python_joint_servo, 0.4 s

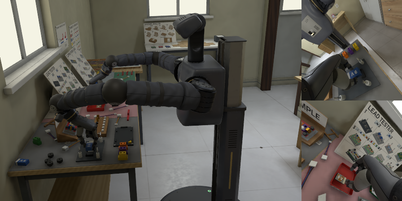R joints 87 71 -83 103 -111 64 -143, 573 -371 97, 0 0 -100, 100 -2 0, 18, tips 15 24 124, 16 70 126, 7 44 74, -10 40 66, -21 39 60. L joints 104 17 -124 60 -40 101 36, 533 158 51, 0 -1 -100, 100 5 0, 11, tips 15 -29 124, 15 -65 125, 7 -45 63, -10 -43 56, -22 -42 51. Torso joints 531. Base. Camera 273 1281 659, -1 -94 -35, -100 3 -4
right.servo_j([1.522, 1.241, -1.443, 1.802, -1.945, 1.124, -2.490])
right.gripper.move(0.018)
right.move_thumb(0.015, 0.024, 0.124)
right.move_index(0.016, 0.070, 0.126)
right.move_middle(0.007, 0.044, 0.074)
right.move_ring(-0.010, 0.040, 0.066)
right.move_little(-0.021, 0.039, 0.060)
left.servo_j([1.809, 0.297, -2.167, 1.055, -0.701, 1.770, 0.635])
left.gripper.move(0.011)
left.move_thumb(0.015, -0.029, 0.124)
left.move_index(0.015, -0.065, 0.125)
left.move_middle(0.007, -0.045, 0.063)
left.move_ring(-0.010, -0.043, 0.056)
left.move_little(-0.022, -0.042, 0.051)
torso.move(0.531)
base.move(0.000, 0.000, 0.000)

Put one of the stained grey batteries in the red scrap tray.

left.servo_j([1.778, 0.290, -2.170, 1.041, -0.716, 1.750, 0.623])
left.gripper.move(0.000)
left.move_thumb(0.017, -0.043, 0.120)
left.move_index(0.017, -0.052, 0.121)
left.move_ring(-0.010, -0.042, 0.056)
left.move_little(-0.021, -0.041, 0.051)
